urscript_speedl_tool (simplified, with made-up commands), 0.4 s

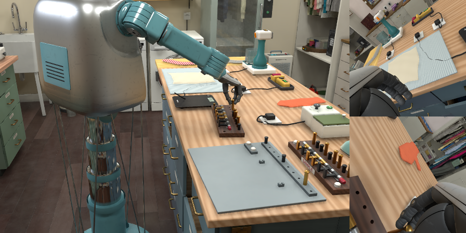R 264 549 1548, 9 98 -19, 96 -3 27, 3, tips 15 37 125, 24 54 125, 6 56 125. L -232 409 1930, 0 100 0, -84 0 -54, 60, tips 15 -9 125, 21 -84 126, 4 -85 125. Base. Camera 632, 0 37 93, 100 0 0

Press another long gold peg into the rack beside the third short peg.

right: speedl(in_tool([0.013, -0.003, 0.023, 0.00, 0.00, 0.00]), a=5)
right: rq_move(255)
right: set_thumb([0.000, 0.000, 0.000])
right: set_index([0.000, 0.000, 0.000])
right: set_middle([0.000, 0.000, 0.000])
left: speedl(in_tool([0.000, 0.000, 0.000, 0.00, 0.00, 0.00]), a=5)
left: rq_move(96)
left: set_thumb([0.000, 0.000, 0.000])
left: set_index([0.000, 0.000, 0.000])
left: set_middle([0.000, 0.000, 0.000])
set_base([0.000, 0.000, 0.000])
